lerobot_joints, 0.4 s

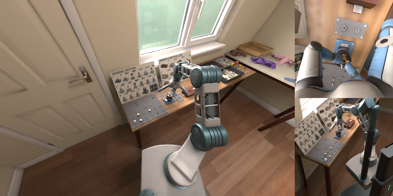R joints 46 -51 40 83 0 57 -167, 629 -74 831, 0 0 -100, -99 13 0, 14, tips 0 -16 128, 124 0 138, 0 16 128, -124 0 138. Torso joints 528. Base. Head -1 50. Camera 17 162 1496, 64 -1 -77, -1 -100 0
{"j1.pos": 45.9, "j2.pos": -51.4, "j3.pos": 40.0, "j4.pos": 82.9, "j5.pos": -0.3, "j6.pos": 57.2, "j7.pos": -166.6, "grip.pos": 8, "thumb_x.pos": 0.0, "thumb_y.pos": -16.2, "thumb_z.pos": 127.6, "index_x.pos": 123.6, "index_y.pos": 0.0, "index_z.pos": 138.2, "middle_x.pos": 0.0, "middle_y.pos": 16.4, "middle_z.pos": 127.9, "ring_x.pos": -123.9, "ring_y.pos": 0.0, "ring_z.pos": 138.1, "t1.pos": 528.0, "forward.pos": 0.0, "left.pos": 0.0, "turn_left.pos": 0.0, "pan.pos": -0.7, "tilt.pos": 50.1}

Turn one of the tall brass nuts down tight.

{"j1.pos": 46.0, "j2.pos": -51.5, "j3.pos": 40.0, "j4.pos": 83.0, "j5.pos": -0.3, "j6.pos": 57.0, "j7.pos": -167.4, "grip.pos": 7, "thumb_x.pos": 0.0, "thumb_y.pos": -13.7, "thumb_z.pos": 127.5, "index_x.pos": 123.5, "index_y.pos": 0.0, "index_z.pos": 138.5, "middle_x.pos": 0.0, "middle_y.pos": 13.9, "middle_z.pos": 127.9, "ring_x.pos": -123.8, "ring_y.pos": 0.0, "ring_z.pos": 138.3, "t1.pos": 528.0, "forward.pos": 0.2, "left.pos": 0.0, "turn_left.pos": 0.0, "pan.pos": -0.6, "tilt.pos": 50.1}
